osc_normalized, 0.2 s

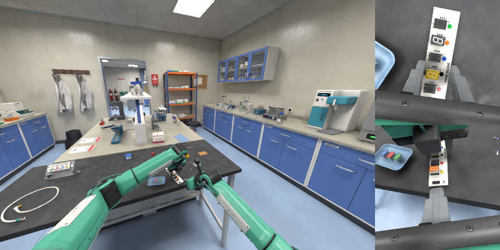R 670 289 46, 33 75 -57, 91 -42 -1, 0. L 732 403 16, 18 30 -94, 85 -52 0, 39. Camera 140 40 552, 87 39 -29, 41 -91 0

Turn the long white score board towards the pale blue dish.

[-0.002, -0.002, -0.003, 0.000, 0.000, 0.000, 1.00, 0.000, 0.000, 0.000, 0.000, 0.000, 0.000, 1.00]
